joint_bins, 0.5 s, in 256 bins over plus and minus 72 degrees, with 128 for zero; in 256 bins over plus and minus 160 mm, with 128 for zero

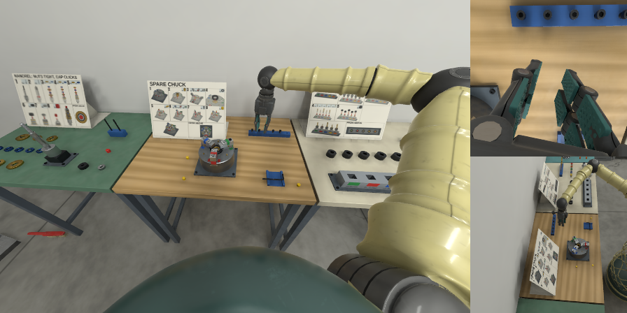R joints 118 55 62 104 -76 -82 80, 734 -321 974, 0 0 -100, -59 -81 0, 30. Torso joints 574. Base. Head -15 45. Camera 129 -22 1425, 68 -18 -71, -26 -97 0

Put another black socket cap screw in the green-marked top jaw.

123 135 127 113 125 128 85 69 129 128 128 128 128 128
